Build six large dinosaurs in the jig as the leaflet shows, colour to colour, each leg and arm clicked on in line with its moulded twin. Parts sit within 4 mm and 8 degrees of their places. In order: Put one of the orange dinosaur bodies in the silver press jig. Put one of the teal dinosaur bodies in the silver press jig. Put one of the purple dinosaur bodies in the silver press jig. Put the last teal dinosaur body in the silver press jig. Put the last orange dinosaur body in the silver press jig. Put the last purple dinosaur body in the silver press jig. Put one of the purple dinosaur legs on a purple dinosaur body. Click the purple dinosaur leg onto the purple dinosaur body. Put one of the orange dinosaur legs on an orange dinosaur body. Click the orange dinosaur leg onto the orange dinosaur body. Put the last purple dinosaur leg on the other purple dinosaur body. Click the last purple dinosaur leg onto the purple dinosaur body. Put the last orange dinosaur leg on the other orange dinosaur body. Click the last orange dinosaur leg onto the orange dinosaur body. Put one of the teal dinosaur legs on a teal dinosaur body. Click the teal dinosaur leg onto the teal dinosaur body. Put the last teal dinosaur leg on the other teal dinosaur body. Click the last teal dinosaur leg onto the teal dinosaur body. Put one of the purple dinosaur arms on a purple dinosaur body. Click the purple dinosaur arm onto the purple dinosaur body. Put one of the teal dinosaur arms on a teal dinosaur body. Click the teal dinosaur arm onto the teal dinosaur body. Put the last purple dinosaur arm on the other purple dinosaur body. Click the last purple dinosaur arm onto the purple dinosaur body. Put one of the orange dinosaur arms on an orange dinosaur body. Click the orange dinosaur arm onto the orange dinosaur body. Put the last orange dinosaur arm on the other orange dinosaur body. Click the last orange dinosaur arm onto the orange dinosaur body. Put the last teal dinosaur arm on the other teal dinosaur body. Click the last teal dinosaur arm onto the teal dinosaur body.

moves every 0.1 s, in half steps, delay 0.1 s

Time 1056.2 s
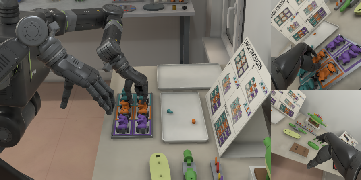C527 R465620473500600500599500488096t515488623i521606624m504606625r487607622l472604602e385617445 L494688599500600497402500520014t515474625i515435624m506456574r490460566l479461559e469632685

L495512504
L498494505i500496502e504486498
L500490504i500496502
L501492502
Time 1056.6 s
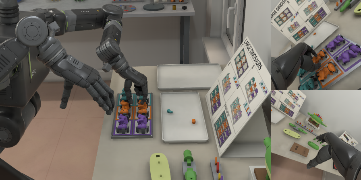C527 R465621473500600500599500488096t515488623i521606624m504606625r487607622l472604602e385617445 L494687600498600498402499520016t515474625i515431626m506456574r490460566l479461559e469630685

Li500501500
Li500502499
hold
L504496500500496500500t500502500i500498499
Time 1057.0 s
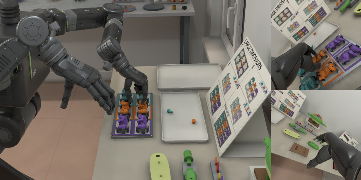C527 R465621473500600500599500488096t515488623i521606624m504606625r487607622l472604602e385617445 L494687600498600498402498519016t515474625i515432626m506456574r490460566l479461559e469630685

L516486497500486500500t500508500i500492500
L537480490500468500500t500508500
L569486478502440499500
L595494468502418499500e555508389
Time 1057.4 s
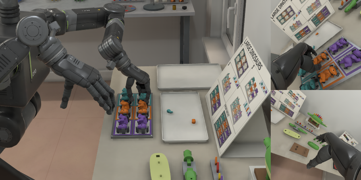C527 R465620473500600500599500488096t515488623i521606624m504606625r487607622l472604602e385617445 L499684598498600498400498504026t515481625i516425626m506456574r490460566l479461559e474630677

L610500461502406499500e554512366
L610498461504406498500e544508364
L601500465504412498500e530508368
L593502469504418498500e520490370
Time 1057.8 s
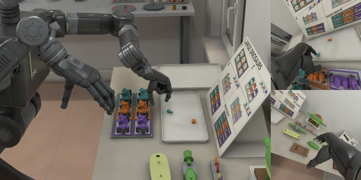C527 R466621473500600500599500488096t515488623i521606624m504606625r487607622l472604602e385617445 L520684591499600499417498444028t515482625i515424626m506456574r490460566l479461559e483632651

L586514472501434497500e510490377
L582528474501450497500e500500384
L575538477501464497500
L563536480501474497500
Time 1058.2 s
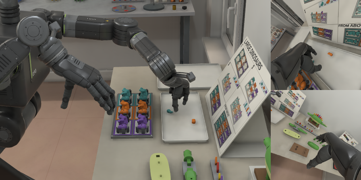C527 R466621473500600500599500488096t515488623i521606624m504606625r487607622l472604602e385617445 L538688585499600500448499415028t515482625i515424626m506456574r490460566l479461559e484632627

L544528487501482497500
L522518495
L507510501
hold
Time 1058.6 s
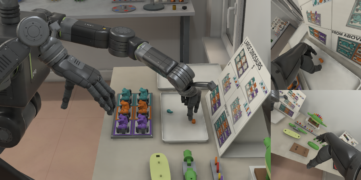C527 R466621473500600500599500488096t515488623i521606624m504606625r487607622l472604602e385617445 L545694582499600500458500409028t515482625i515424626m506456574r490460566l479461559e481634616

hold
hold
hold
hold
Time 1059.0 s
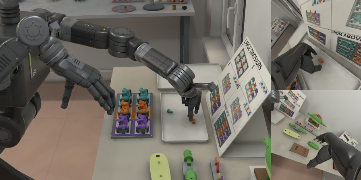C527 R466621473500600500599500488096t515488623i521606624m504606625r487607622l472604602e385617445 L546694582500600500457500410028t515482625i515424626m506456574r490460566l479461559e481634616

hold
L497496503
hold
hold
hold
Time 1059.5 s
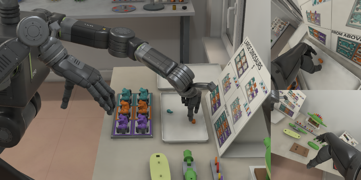C527 R466621473500600500599500488096t515488623i521606624m504606625r487607622l472604602e385617445 L546694582500600500457500410028t515482625i515424626m506456574r490460566l479461559e481634616

L498506501t500493500i499505500
L497514499
L496520500t500493500i500506500
L496520502t500495500i500506500
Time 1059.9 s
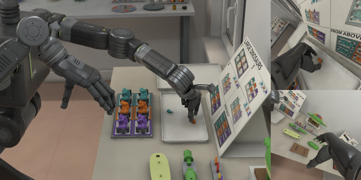C527 R466621473500600500599500488096t515488623i521606624m504606625r487607622l472604602e385617445 L546697582500600500457500410019t515476625i515429626m506456574r490460566l479461559e481635616

L496516502t500495500i500506500
L498510501t500495500i500506500
Lt500495500i501506500
Lt500495500i501506500
